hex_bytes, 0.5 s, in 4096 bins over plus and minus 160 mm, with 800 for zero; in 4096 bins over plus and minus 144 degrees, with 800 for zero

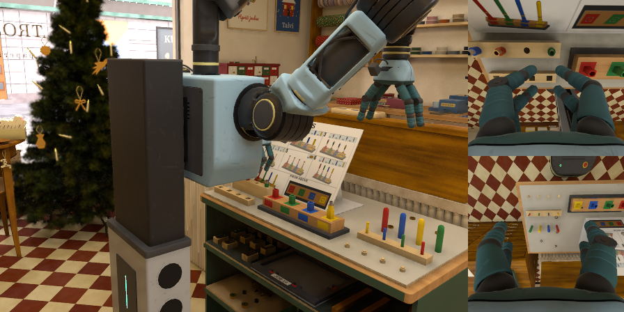R 368 125 953, 0 100 0, -61 0 79, 112, tips 19 -66 131, 19 66 131, -19 66 131, -19 -66 131. L 88 352 1353, 1 100 -1, 61 -1 -79, 26, tips 18 21 131, 19 -21 131, -19 -22 131, -19 21 131. Base. Camera 481, 0 23 97, 100 -1 0

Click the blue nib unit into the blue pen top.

80180A7FD8008008000008008008008008008008008008008008008008852A4834800800800C35800800800800800800800800800800800800800800800
